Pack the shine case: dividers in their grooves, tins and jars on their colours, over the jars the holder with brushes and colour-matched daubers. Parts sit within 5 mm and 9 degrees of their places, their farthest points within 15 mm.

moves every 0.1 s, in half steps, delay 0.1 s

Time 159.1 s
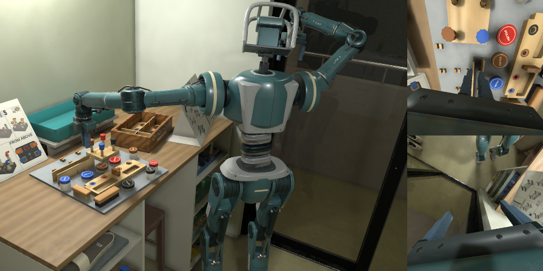C526 R613604698500600499403500475110e671567654 L381692601500600500579500438014e442618562

L467530455500478500500
L480524475500488503500
L491516490
L497508497
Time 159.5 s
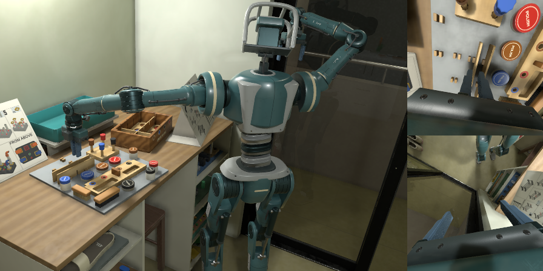C526 R613604698500600499403500475110e671567654 L376697594500600500585500447014e441619565

L500502500500500500500
hold
hold
L500510500
L500522497
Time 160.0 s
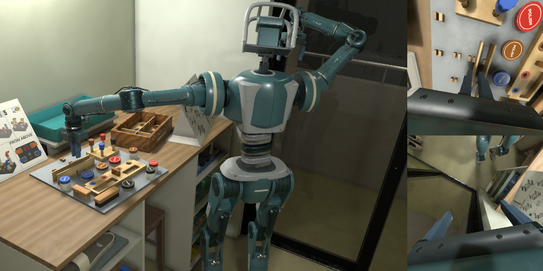C526 R613604698500600499403500475110e671567654 L376698594500600500585500447014e441619565

L499536499
L499540499
L500534500
L500524500
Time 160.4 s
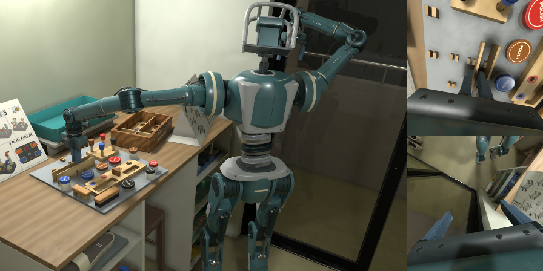C526 R613604698500600499403500475110e671567654 L375706594500600500585500447014e440621568

hold
hold
L500500500
L501502499500500500486
hold
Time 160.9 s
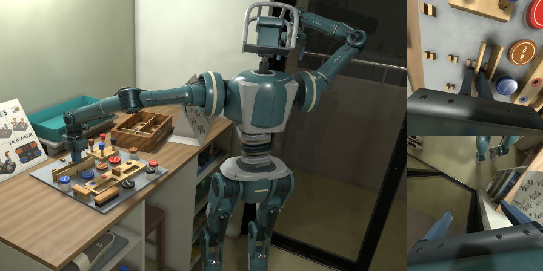C526 R613604698500600499403500475110e671567654 L375707594499600500585500447014e439621568

hold
L500500500
hold
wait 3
L500486500e502502493
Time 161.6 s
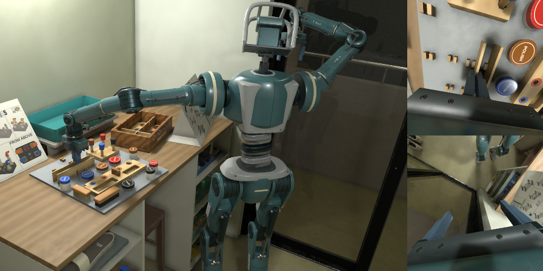C526 R613604698500600499403500475110e671567654 L376708593500600500585500447004e439621568

L499470501e506502486
L500450500
L501434504
L511418517499506499500
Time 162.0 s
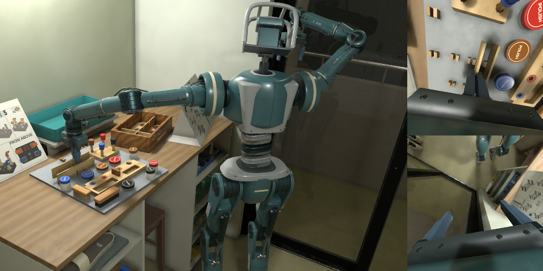C526 R613604698500600499403500475110e671567654 L376700594500600500585500447004e441620564

L522412536499514499500
L537422556500522500500
L549440572500526500500e506498489
L556456582501530499500
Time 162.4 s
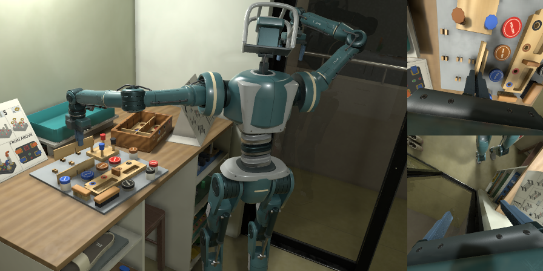C526 R613604698500600499403500475110e671567654 L381683602500600500578500437004e443617561

L557466589501534499500
L560476589500536500500
L561482591500534500500
L561488591500534497500
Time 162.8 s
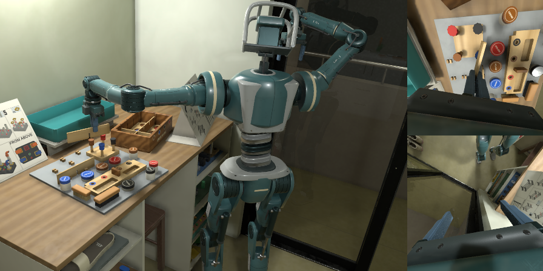C526 R613604698500600499403500475110e671567654 L394676621499600500560500420004e442617564

L561492591500536497500
L559496592500536500500
L561498591500534500500
L562502592501534499500
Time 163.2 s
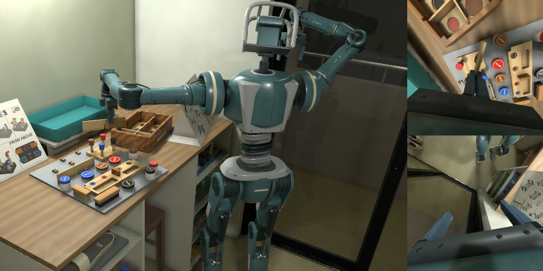C526 R613604698500600499403500475110e671567654 L407674640500600500537500407004e437618574

L561504591501536499500
L559508592500536500500
L559510592500534500500
L561514591500534500500
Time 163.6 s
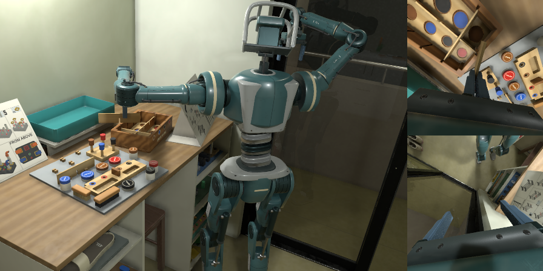C526 R613604698500600499403500475110e671567654 L420675660500600500512500401004e433621588

L560516589501536499500
L558522588501534499500
L557526583500532500500
L549528572500528500500
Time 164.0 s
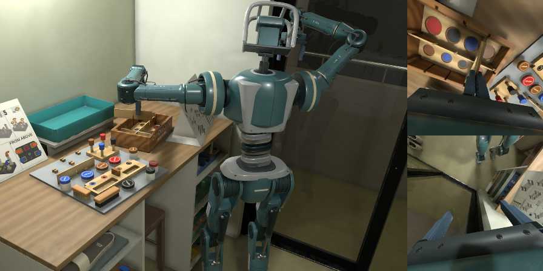C526 R613604698500600499403500475110e671567654 L432679679500600500487500401004e432625606

L538530557500522500500
L524528535503514500500
L511522517503508500500
L504512504
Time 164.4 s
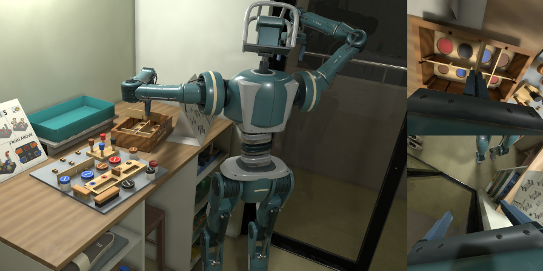C526 R613604698500600499403500475110e671567654 L439685690500600500473500404004e433628615

L501504501500500500500
hold
hold
L499500499501500504500e499492499
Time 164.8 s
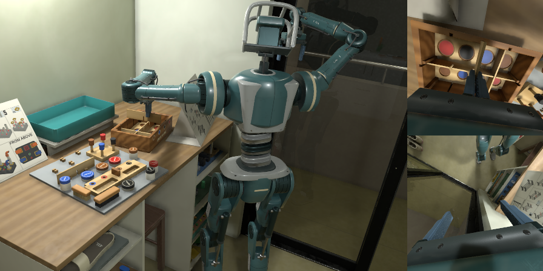C526 R613604698500600499403500475110e671567654 L440686690500600500472500404004e433628615

L500500500502500509500
L500502500502500509500
L500504500501500507500
L499508499
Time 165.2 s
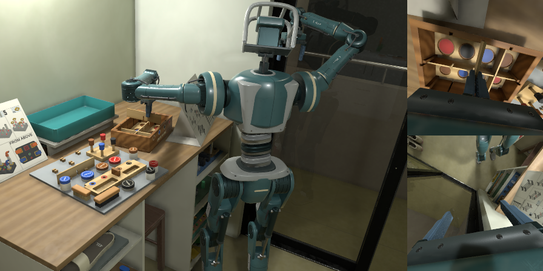C526 R613604698500600499403500475110e671567654 L440687690495600501472500404004e433627615

L500510500
L501512499
L501512499
L503508500
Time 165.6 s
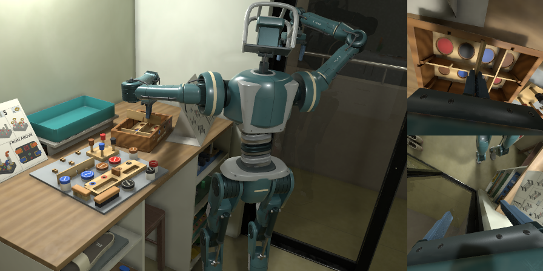C526 R613604698500600499403500475110e671567654 L440689690494600501472500404004e433628615

L504504499
L504504499500500497500
L501506499498500491500
L501508499496500490500
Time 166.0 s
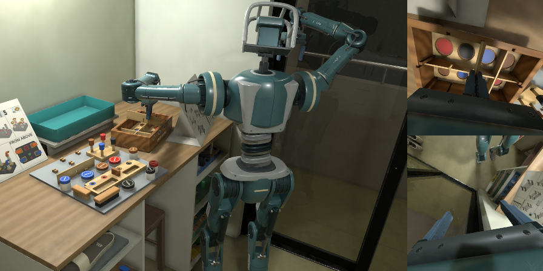C526 R613604698500600499403500475110e671567654 L440690690495600502472500404004e433628615

L501510499498500491500
L501514499497500494500
L501516499
L503510500
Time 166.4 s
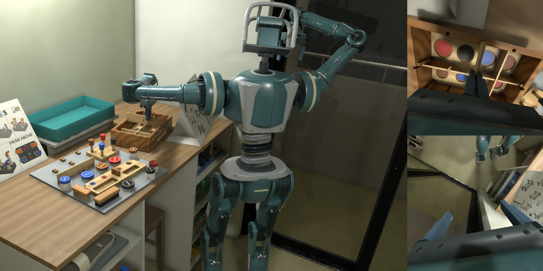C526 R613604698500600499403500475110e671567654 L439692690500600500472500404004e433629615

L503504500
hold
hold
L503506500
L503514500
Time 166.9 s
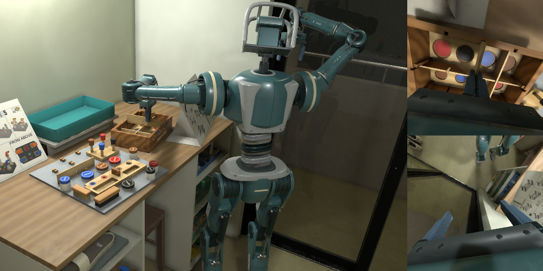C526 R613604698500600499403500475110e671567654 L439693690500600500473500404004e433629616

L503520500
L501526499
L501534499
L503540500
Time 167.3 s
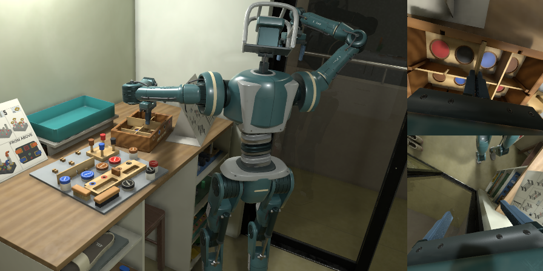C526 R613604698500600499403500475110e671567654 L439699690500600500472500404004e433631616

L503540500
L503536500
L503528500
L501518499
